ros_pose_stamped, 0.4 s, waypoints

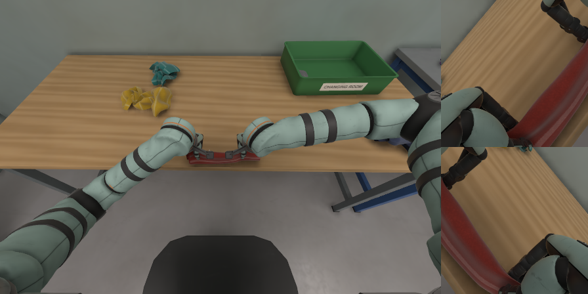R 441 -71 42, -15 0 -99, 98 13 -14, 1, tips 11 29 105, 14 42 105, 4 44 105. L 441 74 41, -15 0 -99, -98 14 14, 3, tips 13 -27 105, 14 -43 105, 4 -43 106. Base. Head 0 48. Camera 148 0 533, 55 0 -84, 0 -100 0
right_pose: {position: {x: 0.4410, y: -0.0715, z: 0.0418}, orientation: {x: -0.657, y: -0.750, z: 0.048, w: 0.055}}
right_gripper: {position: 0.0014}
right_thumb: {thumb_x: 0.0107, thumb_y: 0.0289, thumb_z: 0.1047}
right_index: {index_x: 0.0143, index_y: 0.0420, index_z: 0.1052}
right_middle: {middle_x: 0.0035, middle_y: 0.0437, middle_z: 0.1051}
left_pose: {position: {x: 0.4413, y: 0.0739, z: 0.0407}, orientation: {x: 0.654, y: -0.753, z: -0.046, w: 0.057}}
left_gripper: {position: 0.0030}
left_thumb: {thumb_x: 0.0127, thumb_y: -0.0271, thumb_z: 0.1051}
left_index: {index_x: 0.0141, index_y: -0.0427, index_z: 0.1054}
left_middle: {middle_x: 0.0036, middle_y: -0.0427, middle_z: 0.1057}
base: {forward: 0.0000, left: 0.0000, turn_left: 0.000}
head: {pan: -0.001, tilt: 0.839}

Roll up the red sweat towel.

right_pose: {position: {x: 0.4542, y: -0.0725, z: 0.0394}, orientation: {x: -0.645, y: -0.735, z: 0.139, w: 0.157}}
right_gripper: {position: 0.0000}
right_thumb: {thumb_x: 0.0146, thumb_y: 0.0459, thumb_z: 0.0989}
right_index: {index_x: 0.0162, index_y: 0.0304, index_z: 0.1006}
right_middle: {middle_x: 0.0040, middle_y: 0.0398, middle_z: 0.1028}
left_pose: {position: {x: 0.4544, y: 0.0742, z: 0.0385}, orientation: {x: 0.644, y: -0.736, z: -0.138, w: 0.157}}
left_gripper: {position: 0.0000}
left_thumb: {thumb_x: 0.0142, thumb_y: -0.0463, thumb_z: 0.0985}
left_index: {index_x: 0.0162, index_y: -0.0308, index_z: 0.1008}
left_middle: {middle_x: 0.0039, middle_y: -0.0373, middle_z: 0.1030}
base: {forward: -0.0001, left: 0.0000, turn_left: 0.000}
head: {pan: -0.002, tilt: 0.839}
